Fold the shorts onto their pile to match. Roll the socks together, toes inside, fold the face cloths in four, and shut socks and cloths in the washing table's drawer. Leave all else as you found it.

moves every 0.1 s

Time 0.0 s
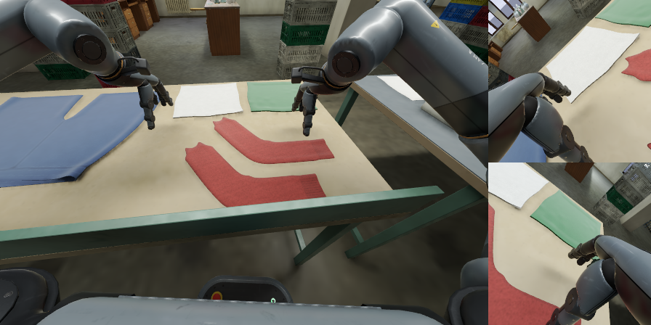C549 R545566352500600500503500600096t517487622i529606624m506607625r482607621e615551284 L442565354501600499497499400096t517513622i529394623m506393625r482393621e381536266 E502549

hold
E509498
E533493
E565487
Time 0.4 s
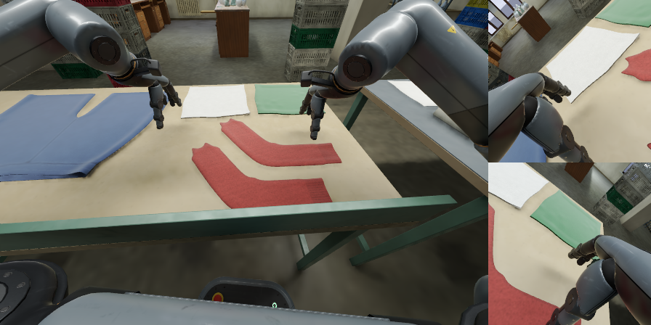C548 R554567348500600500510500599096t517487622i529606624m506607625r482607621e619551275 L452565358501600499489499401096t517513622i529394623m506393625r482393621e384536275 E506548

E598480
E622476
E632474
E627475
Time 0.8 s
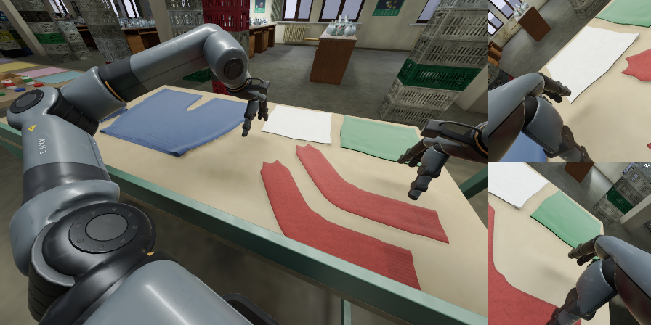C542 R605569307501600500558500581096t517487622i529606624m506607625r482607621e626553211 L521567366500600499442499419096t517513622i529394623m506393625r482393621e421538326 E536542

E608478
E576484
hold
hold
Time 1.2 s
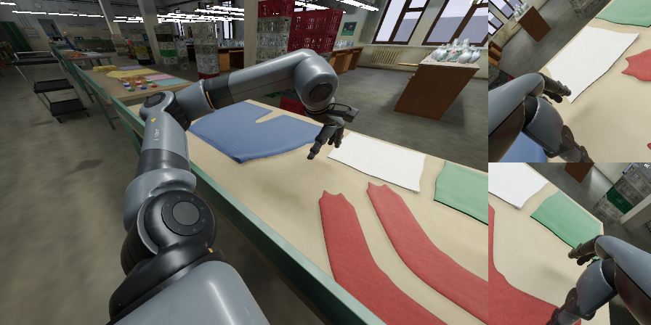C538 R624570270501600500581500559096t517487622i529606624m506607625r482607621e613555172 L563568352500600499419499442096t517513622i529394623m506393625r482393621e457539347 E554538

hold
hold
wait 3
E496500
E482500
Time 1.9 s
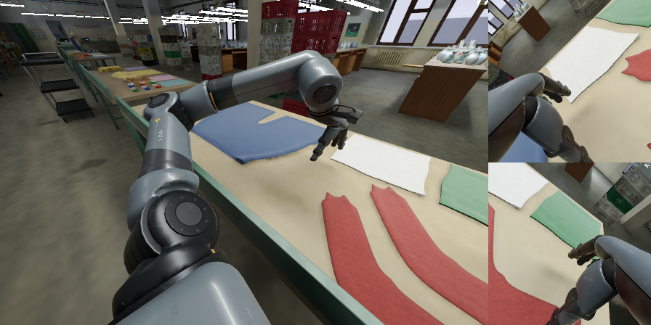C538 R625570269501600500581500558096t517487622i529606624m506607625r482607621e613555172 L564568352500600499418499442096t517513622i529394623m506393625r482393621e457539347 E555538

E458499
E430498
E403498
E378497
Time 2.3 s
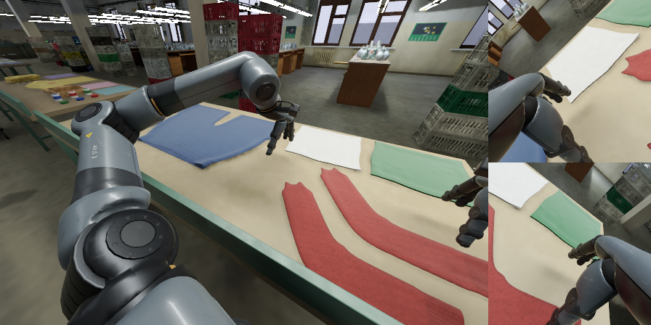C538 R606570305501600500559500581096t517487622i529606624m506607625r482607621e626555209 L522569365500600499441499419096t517513622i529394623m506393625r482393621e422539327 E536538

E358496
E343496
E334496
E330496
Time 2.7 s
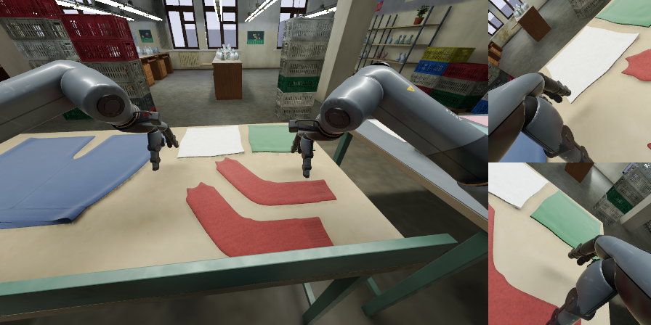C537 R534571353500600500494500600096t517487622i529606624m506607625r482607621e610555291 L432569346501600499505499400096t517513622i529394623m506393625r482393621e379540253 E497537

E333496
E342496
E357496
E378496
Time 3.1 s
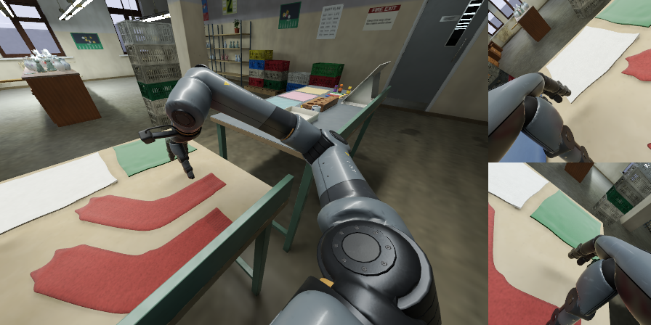C536 R449571345500600501433500574096t517487622i529606624m506607625r482607621e547556345 L374569275501600500567499426096t517513622i529394623m506393625r482393621e391540169 E458536

E402497
E430498
E459499
hold
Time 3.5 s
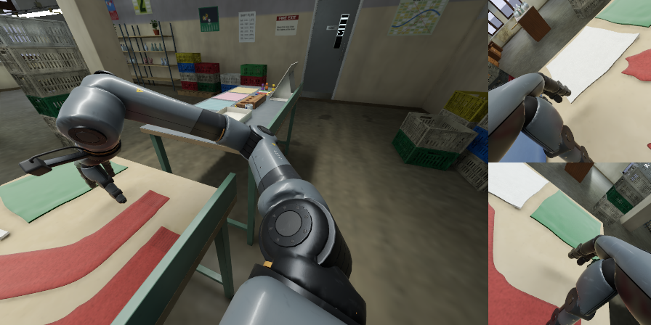C535 R417571324500600501414500551096t517487622i529606624m506607625r482607621e511556352 L366570235501600500586499449096t517513622i529394623m506393625r482393621e414540139 E441535

hold
hold
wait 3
E502500
E513501
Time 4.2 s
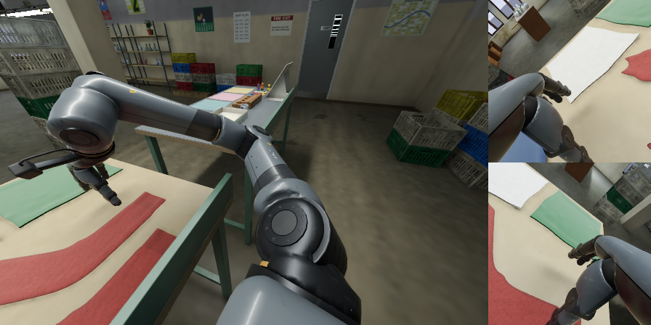C535 R416571323500600501413500550096t517487622i529606624m506607625r482607621e509556352 L366570233501600500587499450096t517513622i529394623m506393625r482393621e415540138 E440535

E534502
E562503
E591504
E617505
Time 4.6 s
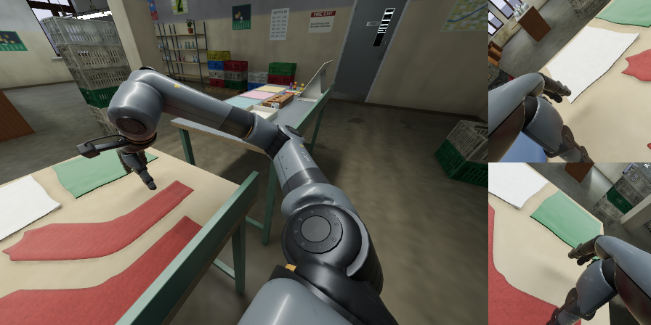C536 R433571336500600501423500564096t517487622i529606624m506607625r482607621e530556350 L368569256501600500577499436096t517513622i529394623m506393625r482393621e401540154 E450535

E639507
E655508
E664508
E666508
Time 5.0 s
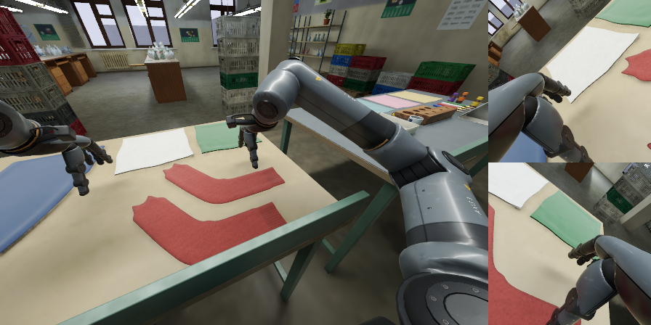C537 R507570357500600500473500596096t517487622i529606624m506607625r482607621e594555313 L408569328501600500527499404096t517513622i529394623m506393625r482393621e376540226 E485537

E661507
E650507
E632506
E608505
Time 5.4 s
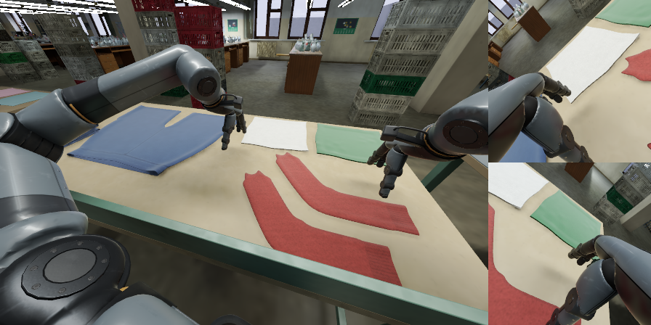C539 R595570318501600500547500588096t517487622i529606624m506607625r482607621e627554226 L504568366500600499452499412096t517513622i529394623m506393625r482393621e410539315 E529539

E579504
E548502
hold
hold
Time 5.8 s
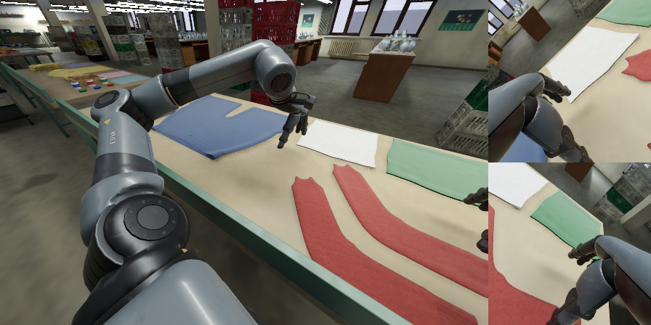C540 R615569291501600500569500572096t517487622i529606624m506607625r482607621e622554194 L540568361500600499431499428096t517513622i529394623m506393625r482393621e436539337 E544540

hold
hold
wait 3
R500498500 L500498500
R500495500e500495500 L500495500e500495500
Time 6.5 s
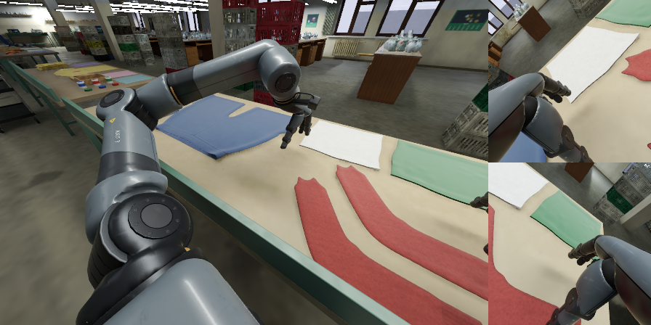C540 R616569289501600500570500571096t517487622i529606624m506607625r482607621e621554192 L543568361500600499429499429096t517513622i529394623m506393625r482393621e438539338 E545540

R500491500e500490500 L500491500e500490500
R500487500e500486499 L500487500e500486500
R500483499e500483500 L500483499e500483500
R500479500e500481500 L500479500e500481500
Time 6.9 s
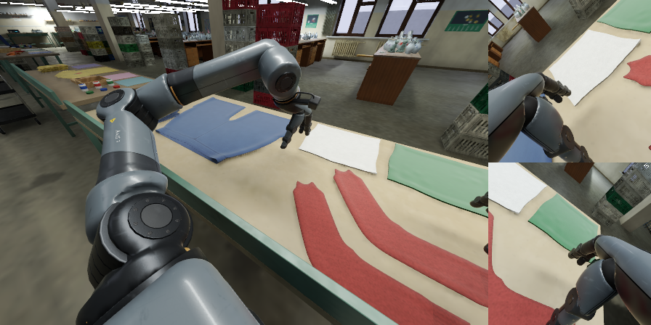C540 R616569289501600500570500571096t517487622i529606624m506607625r482607621e621554191 L543567361500600499429499429096t517513622i529394623m506393625r482393621e438539338 E545540

R500477500e500479501 L500476500e501480500
R499478500e500480501 L500477500e501482500
R500483499e500484500 L499483500e500485500
R500484500e500485500 L499485500e500485500
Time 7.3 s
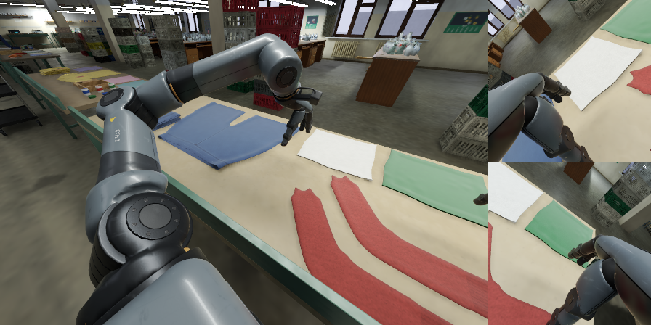C540 R616567289501600500570500571096t517487622i529606624m506607625r482607621e621553192 L543565361500600499429499429096t517513622i529394623m506393625r482393621e438538338 E545540

R500483500e500484501 L500484500e500483500
R500483500e500483500 L500483500e500482500
R500482500e500482500 L500481500e500482500
R500483500e500483500 L500483500e500483500
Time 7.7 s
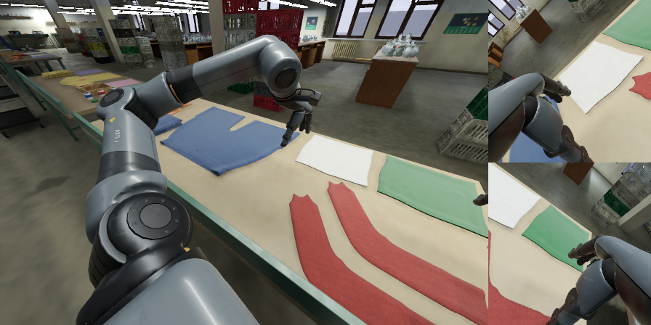C540 R616567289501600500570500571096t517487622i529606624m506607625r482607621e621553192 L543566361500600499429499429096t517513622i529394623m506393625r482393621e438538338 E545540

R500483500e500483500 L500483500e500484500
R500484500e500484500 L500484500e500484500
R500485500e500485500 L500485500e500484500
R500485500e500485499 L500485500e499484500
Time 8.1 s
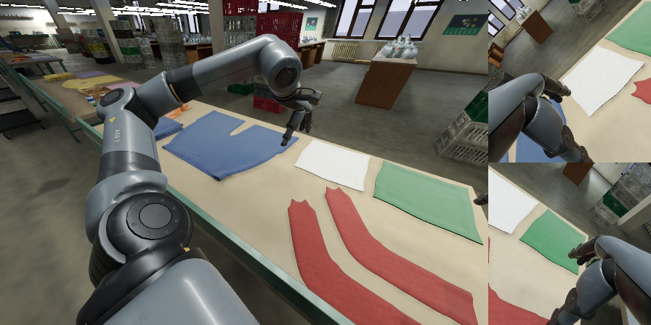C540 R616567289501600500570500571096t517487622i529606624m506607625r482607621e621553192 L543566361500600499429499429096t517513622i529394623m506393625r482393621e438538338 E545540

R500483500e500483499 L500483500e500483500
R500482500e500482500 L500482499e500483500
R500483500e500483500 L500483500e500483500
R500482499e500483500 L500483500e500483500
